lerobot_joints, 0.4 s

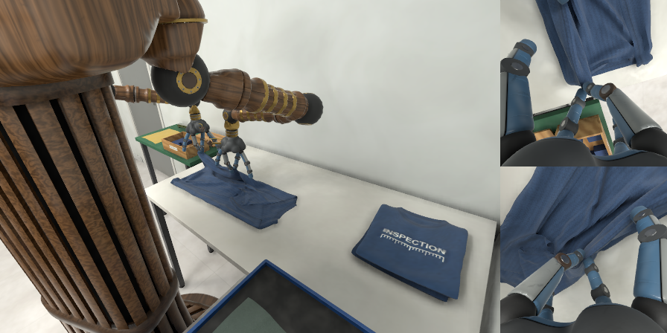R joints 41 70 -105 105 72 -80 88, 595 -103 99, -7 7 -100, 93 -35 -9, 0, tips 0 -9 182, 115 0 177, 1 9 183, -116 0 177. L joints 33 79 -103 85 84 -77 53, 722 140 135, -7 -4 -100, -100 -1 7, 0, tips 0 12 181, 116 0 177, -2 -5 182, -116 0 177. Torso joints 445. Base. Camera -422 -579 694, 83 31 -47, 31 -95 -8
{"right_j1.pos": 41.0, "right_j2.pos": 69.9, "right_j3.pos": -104.7, "right_j4.pos": 104.7, "right_j5.pos": 71.5, "right_j6.pos": -79.6, "right_j7.pos": 87.9, "right_grip.pos": 0, "right_thumb_x.pos": 0.0, "right_thumb_y.pos": -8.9, "right_thumb_z.pos": 181.9, "right_index_x.pos": 115.1, "right_index_y.pos": 0.0, "right_index_z.pos": 176.9, "right_middle_x.pos": 0.6, "right_middle_y.pos": 9.5, "right_middle_z.pos": 183.5, "right_ring_x.pos": -115.6, "right_ring_y.pos": 0.0, "right_ring_z.pos": 176.9, "left_j1.pos": 33.4, "left_j2.pos": 78.9, "left_j3.pos": -103.2, "left_j4.pos": 84.8, "left_j5.pos": 84.1, "left_j6.pos": -76.7, "left_j7.pos": 53.3, "left_grip.pos": 0, "left_thumb_x.pos": 0.0, "left_thumb_y.pos": 11.7, "left_thumb_z.pos": 181.3, "left_index_x.pos": 115.7, "left_index_y.pos": 0.0, "left_index_z.pos": 176.8, "left_middle_x.pos": -1.5, "left_middle_y.pos": -5.5, "left_middle_z.pos": 181.8, "left_ring_x.pos": -115.9, "left_ring_y.pos": 0.0, "left_ring_z.pos": 176.9, "t1.pos": 445.0, "forward.pos": 0.0, "left.pos": 0.0, "turn_left.pos": 0.0}

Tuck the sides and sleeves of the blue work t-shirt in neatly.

{"right_j1.pos": 40.7, "right_j2.pos": 67.9, "right_j3.pos": -105.5, "right_j4.pos": 104.4, "right_j5.pos": 73.4, "right_j6.pos": -79.7, "right_j7.pos": 87.4, "right_grip.pos": 0, "right_thumb_x.pos": 0.0, "right_thumb_y.pos": 21.5, "right_thumb_z.pos": 161.8, "right_index_x.pos": 115.5, "right_index_y.pos": 0.0, "right_index_z.pos": 176.9, "right_middle_x.pos": 0.0, "right_middle_y.pos": -34.2, "right_middle_z.pos": 153.2, "right_ring_x.pos": -116.3, "right_ring_y.pos": 0.0, "right_ring_z.pos": 176.3, "left_j1.pos": 35.7, "left_j2.pos": 77.3, "left_j3.pos": -105.3, "left_j4.pos": 85.6, "left_j5.pos": 86.5, "left_j6.pos": -77.9, "left_j7.pos": 50.5, "left_grip.pos": 0, "left_thumb_x.pos": 0.0, "left_thumb_y.pos": -17.7, "left_thumb_z.pos": 161.6, "left_index_x.pos": 115.3, "left_index_y.pos": 0.0, "left_index_z.pos": 177.0, "left_middle_x.pos": 0.1, "left_middle_y.pos": 34.8, "left_middle_z.pos": 153.4, "left_ring_x.pos": -116.5, "left_ring_y.pos": 0.0, "left_ring_z.pos": 176.6, "t1.pos": 446.1, "forward.pos": 0.0, "left.pos": 0.0, "turn_left.pos": 0.0}
